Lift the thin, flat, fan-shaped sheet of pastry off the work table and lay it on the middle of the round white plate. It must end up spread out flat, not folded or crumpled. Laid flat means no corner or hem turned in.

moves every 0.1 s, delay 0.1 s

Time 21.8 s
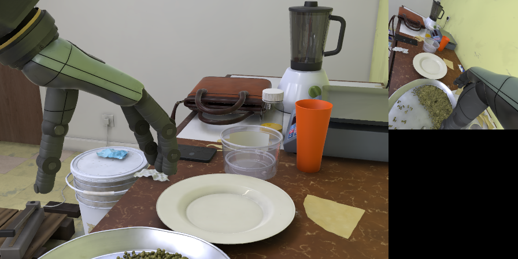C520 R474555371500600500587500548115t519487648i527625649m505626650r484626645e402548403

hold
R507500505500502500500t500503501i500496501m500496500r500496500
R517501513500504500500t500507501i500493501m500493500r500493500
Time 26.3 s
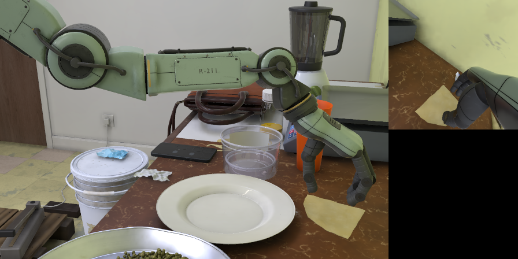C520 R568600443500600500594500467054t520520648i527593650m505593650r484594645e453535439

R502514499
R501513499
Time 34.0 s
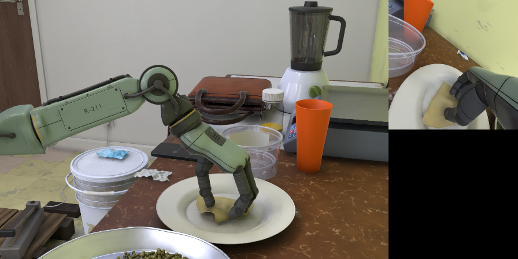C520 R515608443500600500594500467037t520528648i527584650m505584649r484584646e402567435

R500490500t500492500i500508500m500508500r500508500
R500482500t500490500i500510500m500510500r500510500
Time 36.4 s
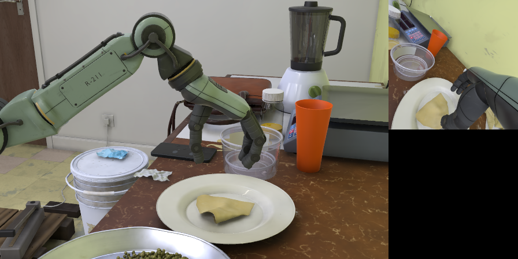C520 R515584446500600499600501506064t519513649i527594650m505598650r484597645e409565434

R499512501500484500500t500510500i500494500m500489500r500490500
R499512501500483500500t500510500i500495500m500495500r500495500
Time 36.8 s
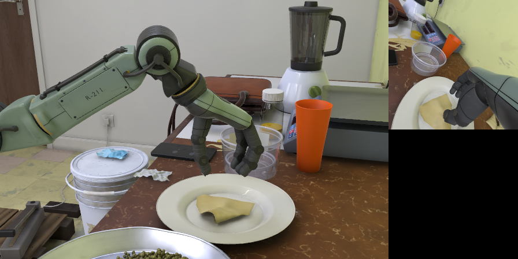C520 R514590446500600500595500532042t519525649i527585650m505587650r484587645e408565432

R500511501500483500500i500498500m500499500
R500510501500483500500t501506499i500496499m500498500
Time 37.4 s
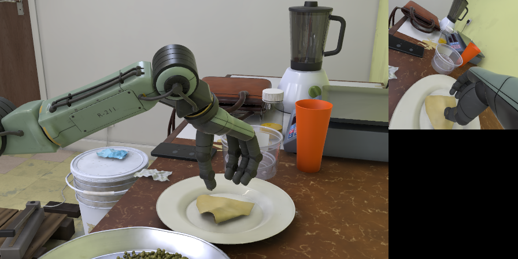C520 R514597447500600499575500566036t519529649i527583650m505584650r484584645e412564429

R500508500501484501500
R500507500500484500500
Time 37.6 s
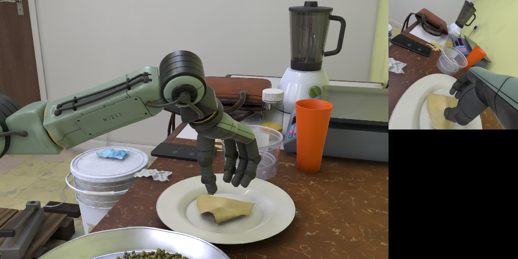C520 R514598447500600500566500575036t519529649i527584650m505584650r484584645e414563428

R500506500500485500500
R500505500500486500500
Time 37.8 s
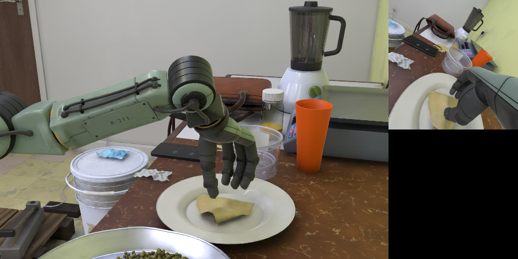C520 R514600447500600500556500583036t519529649i527584650m505584650r484584645e417561427

R500505500500487500500
R500505500500488500500
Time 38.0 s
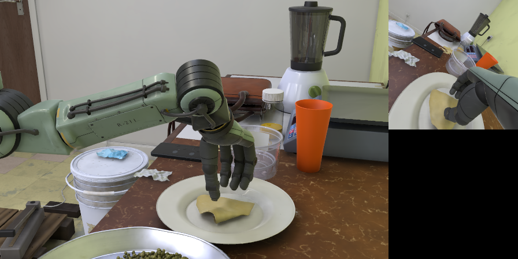C520 R514601447500600500547500588036t519529649i527584650m505584650r484584645e420560426

R500504500500489501500
R500504500500490501500
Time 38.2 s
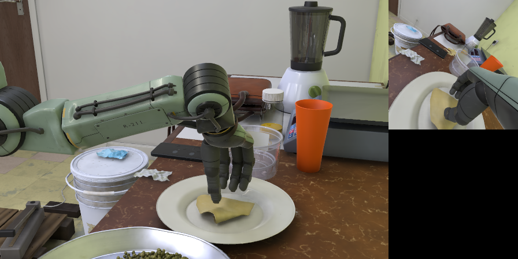C520 R514602447500600500539500592036t519529649i527584650m505584650r484584645e422559426

R500505500500493500500
R500509500
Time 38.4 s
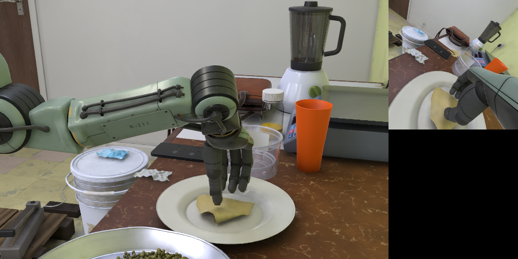C520 R514603447500600500532500595036t519529649i527584650m505584650r484584645e425558426

R500511500
R500511500
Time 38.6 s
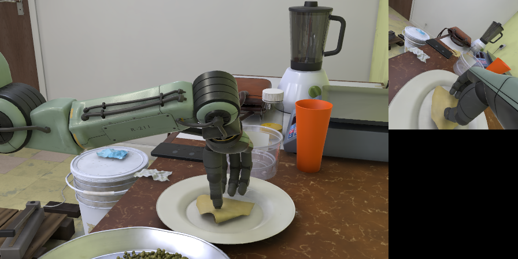C520 R514605447500600500531500595036t519529649i527584650m505584650r484584645e425557426

R500511500
R500510500
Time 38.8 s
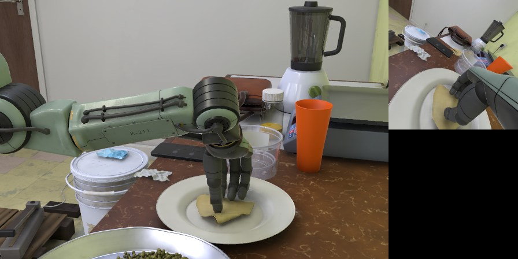C520 R514608447500600500531500595036t519529649i527584650m505584650r484584645e425557426

R499508500
hold
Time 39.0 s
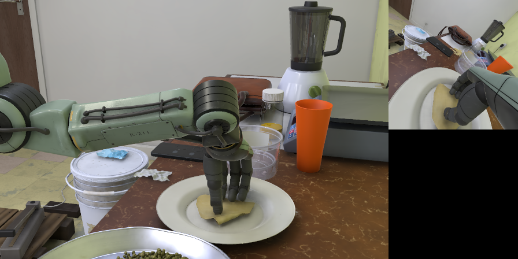C520 R515608447500600500531500595036t520528649i527584650m505584650r484584645e425557426

hold
R499509500t500502500i500498500m500498500r500498500
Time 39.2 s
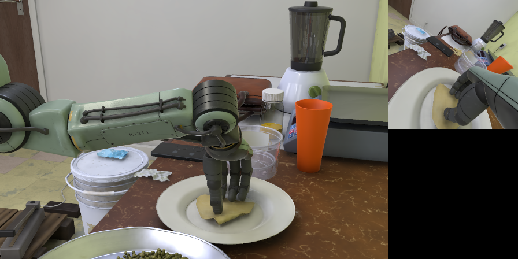C520 R515608447500600500531500595037t520528649i527584650m505584650r484584645e425557426

Rt500505500i500496500m500495500r500496500
Rr500496500
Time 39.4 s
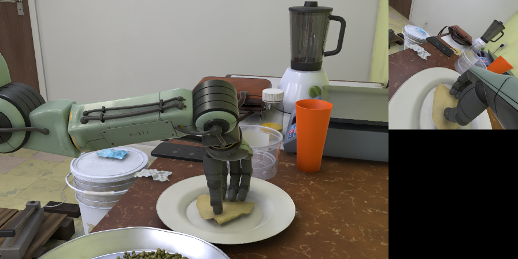C520 R515608447500600500531500595036t520528649i527583650m505582650r484583645e425557426

Rt500505500i500496500m500495500r500496500
R499508501t500505500i500496500m500495500r500496500
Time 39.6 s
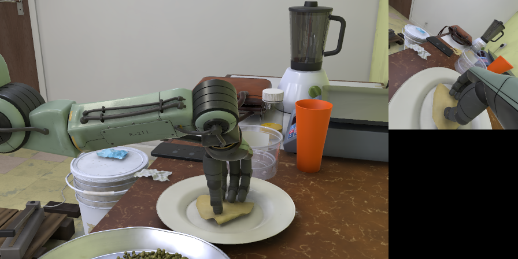C520 R515608447500600499531500595031t520530649i527580650m505579650r484580645e425557426

Rt500506500i500496500m500495500r500496500
Rt500506500i500496500m500495500r500496500
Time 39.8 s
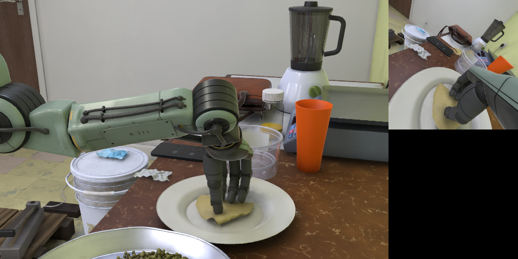C520 R515608447500600499531501595027t520530649i527578650m505576650r484578645e425557426

Rt500507499i500496500m500495500r500496500
Rt500508499i500496500m500495500r500496500
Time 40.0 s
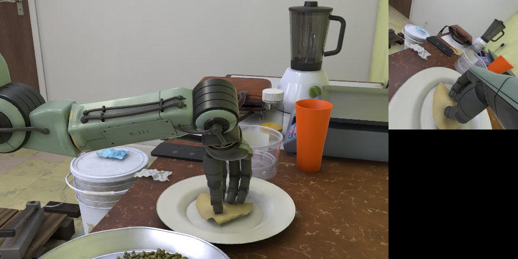C520 R514608447500600499531501595024t520531649i527575650m505573650r484575645e425557426

Ri500496500m500495500r500496500
Rt500506500i500496500m500495500r500496500
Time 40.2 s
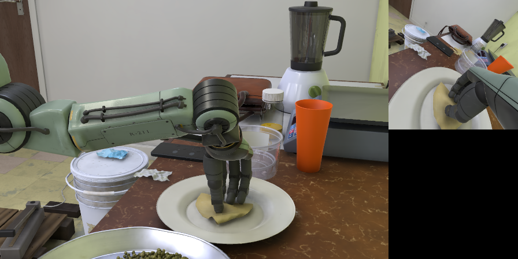C520 R515608447500600499531501595017t519535649i527572650m505569650r484573645e425557426

R499508500t500505500i500496500m500495500r500496500
Rt500506500i500496500m500495500r500496500
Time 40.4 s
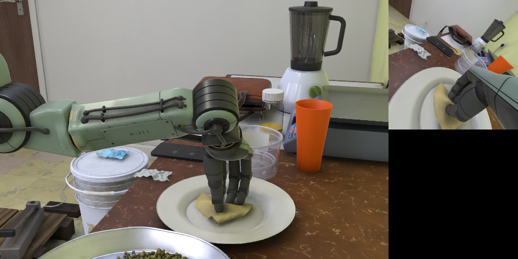C520 R515608447500600499531501595012t519537649i527570650m505566650r484570645e425557426

Rt500507500i500496501m500495500r500496500
Rt500507500i500496501m500495500r500496500
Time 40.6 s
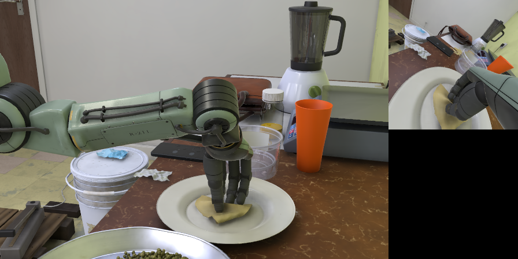C520 R515608447500600499531501595008t519538649i527567650m505563650r484567645e425557426

Rt500509499i500494500m500495500r500496500
R499508501t500509499i500493499r500495500
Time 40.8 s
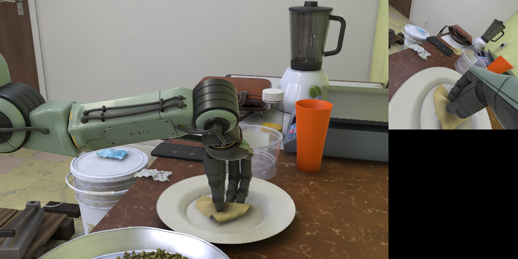C520 R515608447500600499531501595002t519542650i527565651m505560650r484565645e425557426

R499506501t500509499i500494499r500495500
R499503501t501511497i500494498m500497498r500496500
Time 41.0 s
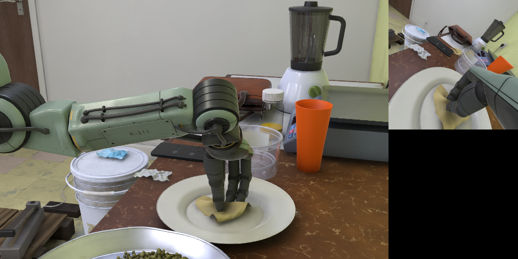C520 R515608447500600499531501595000t519543650i527562651m505559651r484562645e425557426

R499500501t503525491i499486495m501493496
R499494500t504535484i498480491m501490494
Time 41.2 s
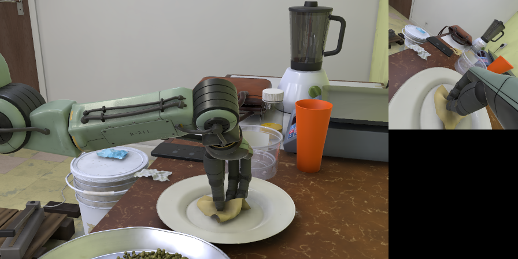C520 R514608447500600499531501595000t519545650i527561650m505558650r484559645e425557426

R500487500t504537483i498478490
R500481500t504536483
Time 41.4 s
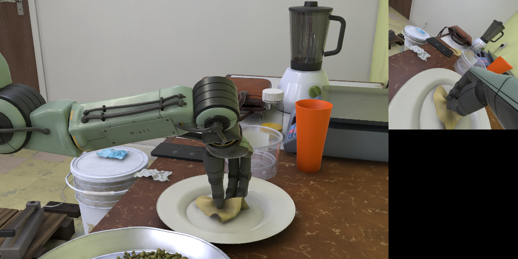C520 R514606447500600500531500595000t520547649i530561650m504557649r484559645e425558426

R499477500
R499473498m503492496
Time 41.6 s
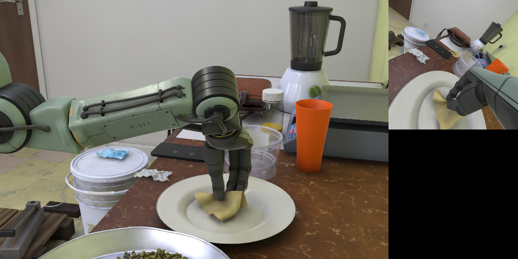C520 R514602447500600500531500595000t519547649i529561650m503556649r484559645e425557426

R499472494
R498472491
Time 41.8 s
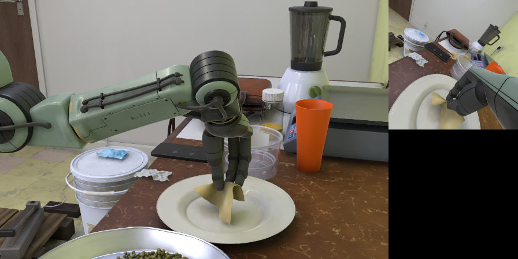C520 R514595446500600500531500595000t519547649i529561650m505557649r484559645e426557425

R497473489
R497478490
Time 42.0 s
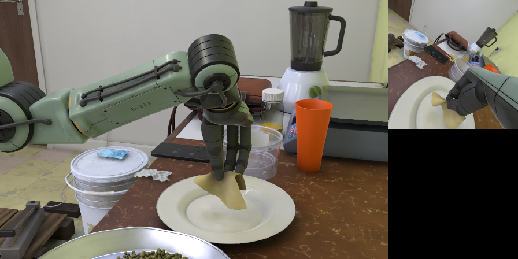C520 R513589444500600500531500595000t520547649i529561650m506557649r484559645e427556424

R497484491
R497489493
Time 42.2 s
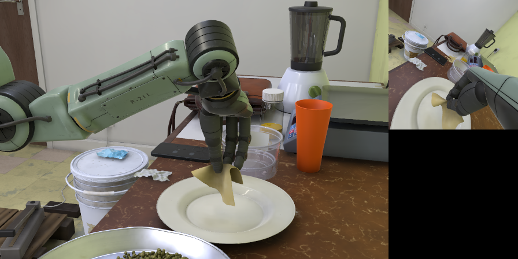C520 R513585442500600500531500595000t520547649i529561650m506557649r484559645e428556423

R498493495
hold
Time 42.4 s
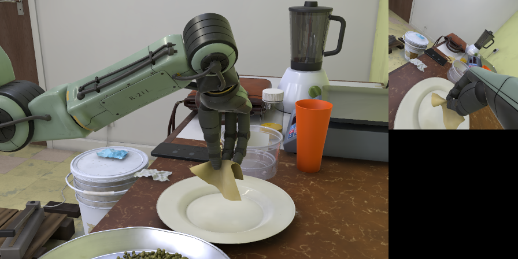C520 R512583440500600500531500595000t520547649i529561650m506557649r484559645e428555423

R500499499
hold
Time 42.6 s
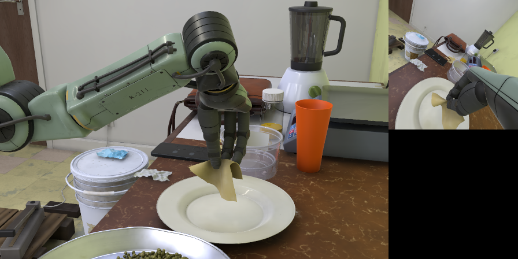C520 R512582440500600500531500595000t520547649i529561650m506557649r484559645e428555422

hold
hold
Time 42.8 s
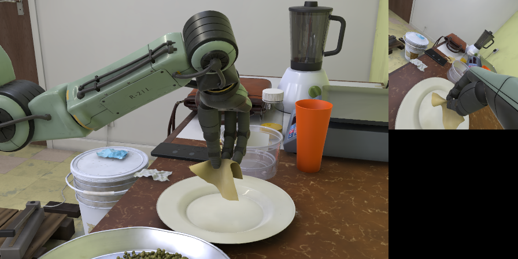C520 R512582440500600500531500595000t520547649i529561650m506557649r484559645e428555422

hold
hold
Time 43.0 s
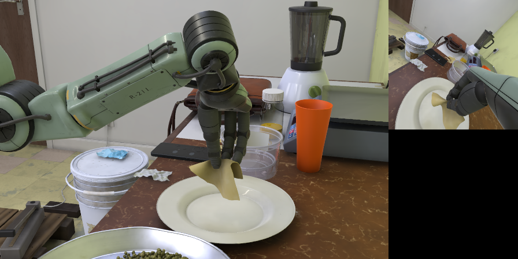C520 R512582440500600500531500595000t520547649i529561650m506557649r484559645e428555422

hold
hold
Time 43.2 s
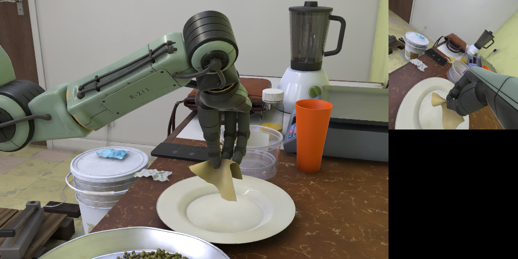C520 R512582440500600500531500595000t520547649i529561650m506557649r484559645e428555422

hold
hold
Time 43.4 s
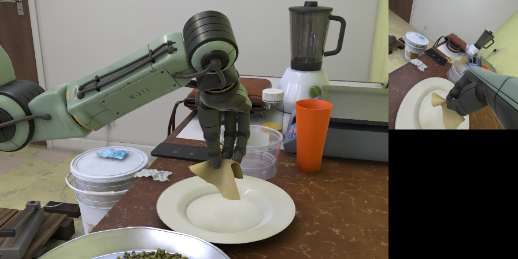C520 R512582440500600500531500595000t520547649i529561650m506557649r484559645e428555422

hold
hold
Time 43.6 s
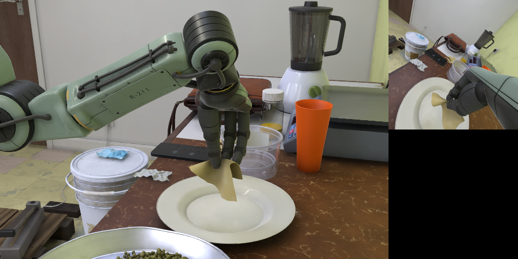C520 R512582440500600500531500595000t520547649i529561650m506557649r484559645e428555422

R494502496
R488503492
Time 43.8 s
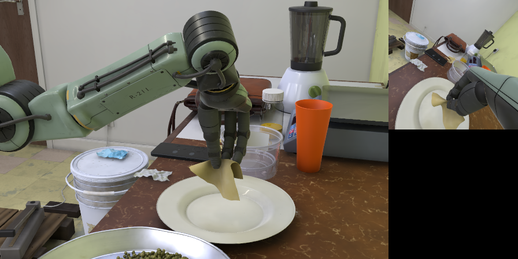C520 R512582440500600500531500595000t520547649i529561650m506557649r484559645e428555422

R483505488
R480507486
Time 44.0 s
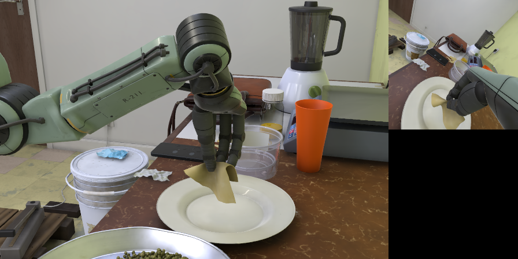C520 R509583438500600500531500595000t520547649i529561650m506557649r484559645e426556422

R481509487
R483511488
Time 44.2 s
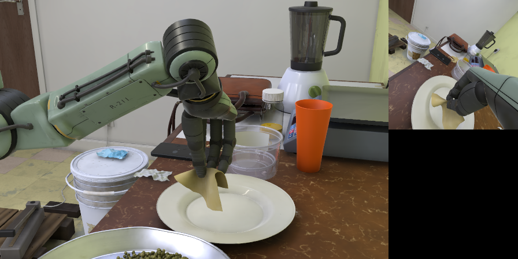C520 R504585434500600500531500595000t520547649i529561650m506557649r484559645e422559421

R487513491
R491514494
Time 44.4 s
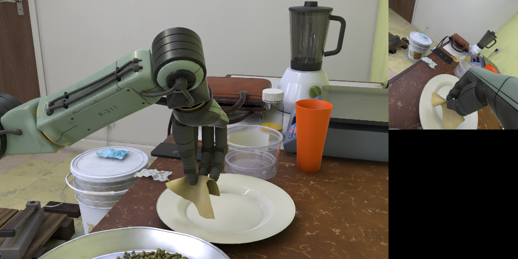C520 R500587432500600500531500595000t520547649i529561650m506557649r484559645e419560421

R496514498
R501513501
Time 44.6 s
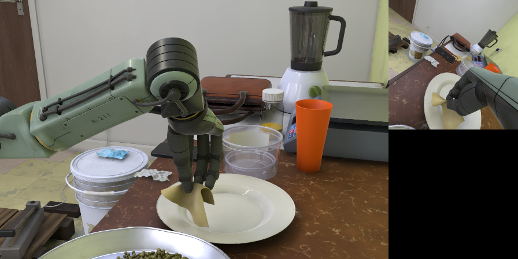C520 R499591431500600500531500595000t520547649i529561650m506557649r484559645e416561420

R505511504
R508510507
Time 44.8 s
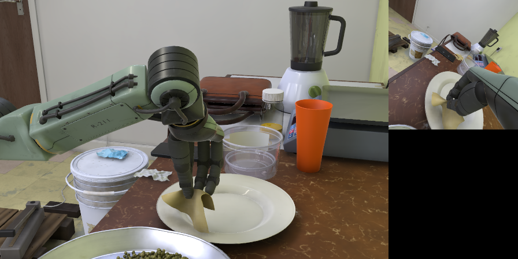C520 R499593431500600500531500595000t520547649i529561650m506557649r484559645e416562421

R510509509
R510509510
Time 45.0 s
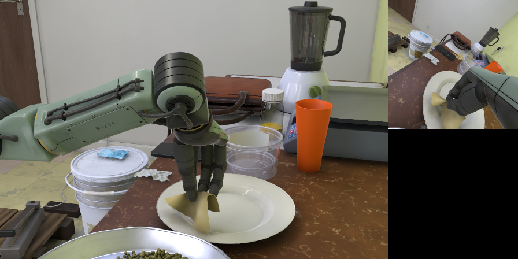C520 R501596433500600500531500595000t520547649i529561650m506557649r484559645e416561421

R511509511
R511508511
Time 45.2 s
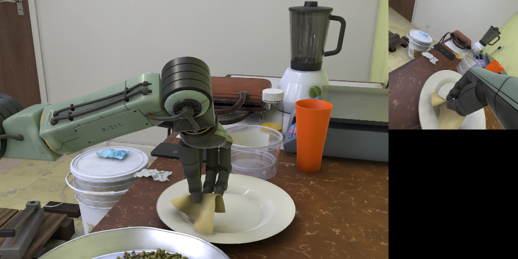C520 R504598435500600500531500595000t520547649i529561650m506557649r484559645e418561422

R511508510
R511508511
